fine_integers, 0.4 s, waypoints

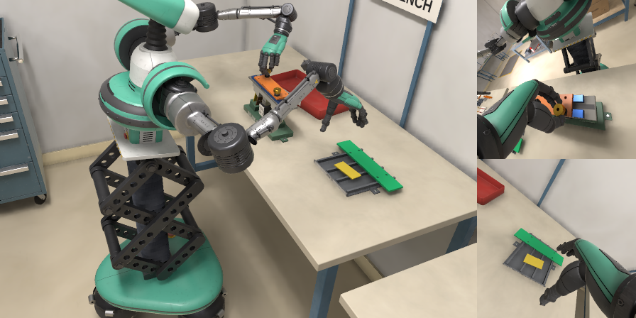R 494 -402 1070, 1 0 -100, 100 0 1, 96, tips 15 -12 123, 21 106 124, 4 106 125, -13 107 122, -28 104 102. L 490 71 1044, 1 0 -100, 85 53 1, 22, tips 15 -27 125, 24 -65 126, 6 -64 126, -10 -40 66, -22 -40 59. Base. Camera -255 -1315 1750, 34 74 -58, 92 -40 2
49395,-40156,106964,22161,22188,101,9600,1495,-1203,12307,2111,10565,12424,395,10633,12532,-1255,10669,12163,-2816,10436,10223,49012,7066,104429,15261,27413,79,2221,1465,-2729,12457,2377,-6489,12565,602,-6411,12556,-997,-4007,6635,-2155,-3957,5915,0,0,0

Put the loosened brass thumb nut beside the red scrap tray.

49427,-40141,106952,22162,22188,94,9600,1492,-1201,12307,2112,10562,12425,393,10631,12533,-1256,10666,12164,-2816,10434,10224,48999,7104,104364,7001,30603,143,522,1623,-4246,12059,2291,-5911,12322,608,-5802,12302,-991,-4001,6133,-2057,-3957,5617,-3,-3,-2
